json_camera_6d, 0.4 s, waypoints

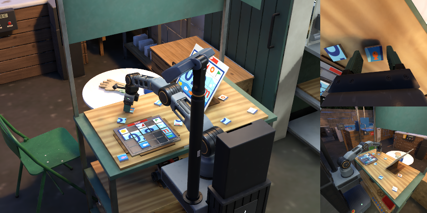R -183 -3 2404, -19 78 59, 20 -56 80, 62. Base. Camera 1419, -1 -82 -57
{"arm": {"position": [-0.183, -0.003, 2.404], "rotation": [-0.962, -0.271, 0.045, 0.196, -0.561, 0.804], "gripper": 0.062}, "base": [0.000, 0.000, 0.000]}

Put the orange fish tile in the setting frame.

{"arm": {"position": [-0.181, 0.010, 2.413], "rotation": [-0.961, -0.272, 0.045, 0.196, -0.561, 0.804], "gripper": 0.062}, "base": [0.000, 0.000, 0.000]}
